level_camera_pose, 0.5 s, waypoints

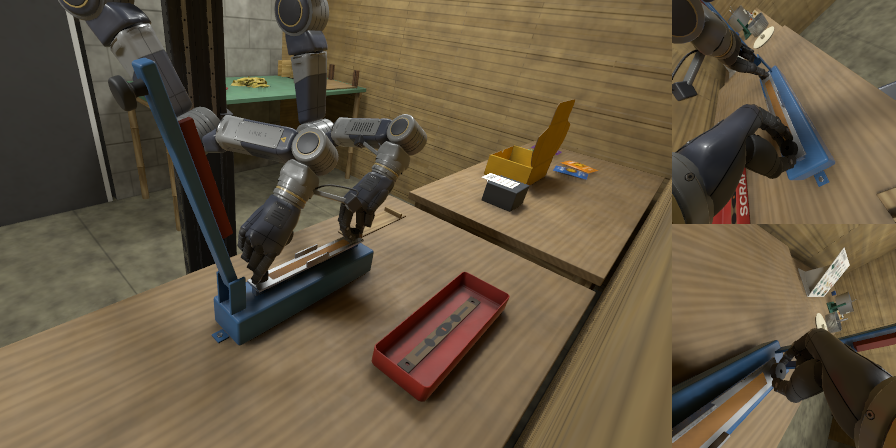R -93 420 536, -31 95 8, -26 0 -96, 11, tips 15 28 124, 16 63 125, 7 45 63, -10 43 56, -22 42 50. L 83 421 711, 0 100 0, 71 1 71, 18, tips 14 -26 125, 24 -60 126, 6 -59 125, -10 -43 56, -22 -42 51. Base. Camera 1325, 5 50 87, 99 -10 0
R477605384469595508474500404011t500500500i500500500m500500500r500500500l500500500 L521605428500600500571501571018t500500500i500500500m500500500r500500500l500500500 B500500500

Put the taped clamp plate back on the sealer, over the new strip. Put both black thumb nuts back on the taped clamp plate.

R477605384470595490533500406019t500495500i500505500 L522605428500600500519500598027t500505500i500495500m499495500
